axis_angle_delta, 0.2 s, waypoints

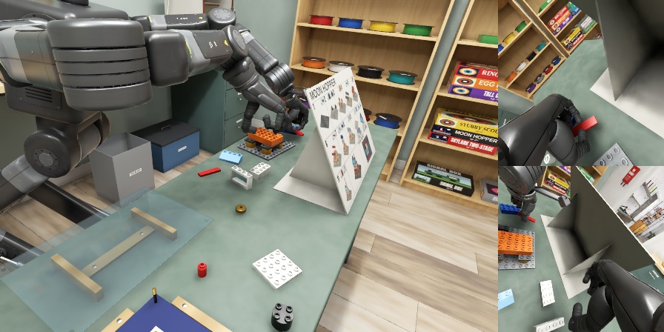R 532 -101 897, 1 -1 -100, 98 20 0, 24, tips 17 19 106, 16 74 108, 6 43 74, -10 40 66, -22 39 59. L 660 211 789, 0 0 -100, -73 -69 0, 4, tips 18 -33 107, 18 -59 108, 6 -44 66, -10 -40 59, -21 -40 53. Base. Camera 492 -760 1173, 1 87 -49, 100 3 8

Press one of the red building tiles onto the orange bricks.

right position: 0.0 0.0 0.0; gripper: 2.4; thumb: 0.0 0.0 0.0; index: 0.0 0.0 0.0; middle: 0.0 0.0 -0.1; ring: 0.0 0.0 0.0; little: 0.1 0.0 -0.1
left position: -1.2 -2.0 3.9; rotation: 0.00 0.00 -1.00 13.0; gripper: 0.0; thumb: 0.0 -0.2 -0.2; index: 0.0 0.5 -0.2; middle: 0.0 0.0 -0.2; ring: 0.0 -0.1 -0.1; little: 0.0 -0.1 -0.1
